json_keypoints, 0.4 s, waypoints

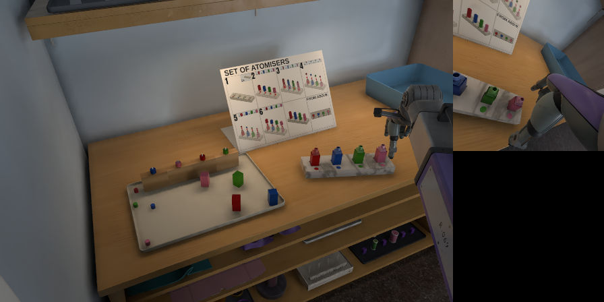R 463 -551 908, 0 1 -100, 53 -84 -1, 65, tips 15 -10 122, 16 103 119, 6 38 91, -8 31 78, -18 32 70. Base. Camera 170 331 1466, 63 -52 -57, -66 -75 -5
{"arm": {"points": [462.9, -551.5, 1028.2, 439.9, -514.8, 908.4, 485.6, -586.9, 908.0], "thumb": [14.7, -9.9, 122.2], "index": [15.6, 103.3, 118.6], "middle": [6.1, 37.6, 91.2], "ring": [-8.4, 31.4, 78.1], "little": [-18.3, 32.1, 70.4]}, "base": [0.0, 0.0, 0.000]}

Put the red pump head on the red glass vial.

{"arm": {"points": [481.5, -531.8, 1043.7, 461.0, -502.0, 923.7, 500.8, -562.1, 923.6], "thumb": [14.7, 0.5, 122.2], "index": [14.6, 94.0, 121.7], "middle": [6.0, 36.7, 86.9], "ring": [-8.3, 31.8, 77.5], "little": [-18.0, 32.3, 70.8]}, "base": [-0.1, 0.0, 0.000]}
